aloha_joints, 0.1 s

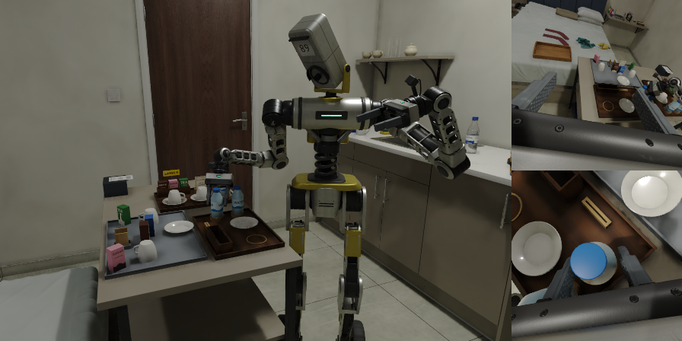R joints -41 -4 65 130 -119 80 -48, 158 -445 78, 57 -1 -82, -2 -100 1, 60. L joints 48 37 -15 117 -81 73 -13, 426 84 446, 24 -93 -29, -96 -27 7, 110. Torso joints 476. Base. Camera 1488 -104 587, -96 -13 -26, -13 99 -1
[0.838, 0.654, -0.258, 2.042, -1.411, 1.276, -0.224, 1.00, -0.709, -0.073, 1.129, 2.268, -2.074, 1.388, -0.834, 0.55, 0.476, 0.000, 0.000, 0.000]

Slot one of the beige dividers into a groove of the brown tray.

[0.837, 0.654, -0.257, 2.043, -1.411, 1.276, -0.224, 1.00, -0.722, -0.074, 1.145, 2.282, -2.055, 1.397, -0.831, 0.55, 0.476, 0.000, 0.000, 0.000]
